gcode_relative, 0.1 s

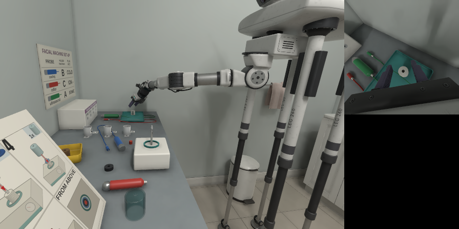R 797 -583 80, 47 -51 -72, -72 -69 1, 50. Base. Camera 791 715 367, -22 -94 -26, -98 21 5

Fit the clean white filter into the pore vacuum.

G91 G1 X0.1 Y1.4 Z-11.8
